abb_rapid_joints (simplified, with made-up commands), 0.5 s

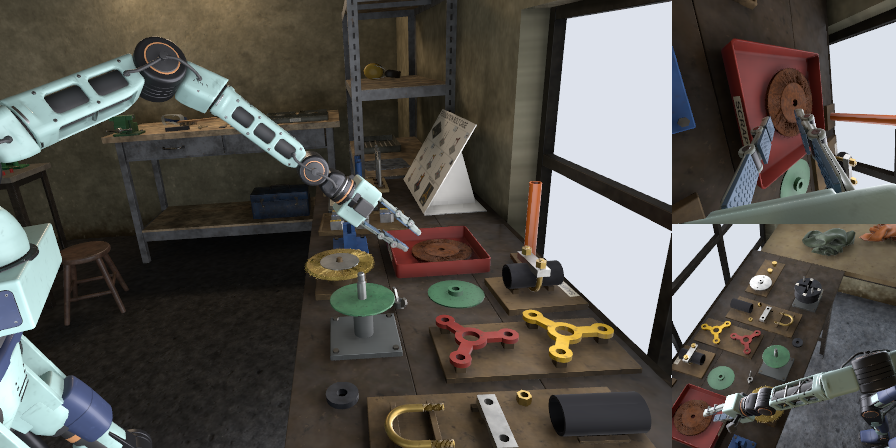R joints -30 68 -30 76 38 -1 91, 814 79 64, 73 -15 -67, 65 -14 74, 36. Torso joints 387. Base. Camera 304 -790 471, 34 88 -34, 92 -38 -7
MoveAbsJ [-29.8,67.8,-30.1,75.6,38.3,-1.1,91.1], v10, fine, tool0;
g_MoveTo 35.8;
Set_torso [387.4];
Set_base [0.0,0.0,0.0];

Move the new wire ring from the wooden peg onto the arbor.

MoveAbsJ [-33.1,58.6,-29.4,87.6,37.2,-7.5,89.6], v150, fine, tool0;
g_MoveTo 41.8;
Set_base [0.1,0.1,0.0];
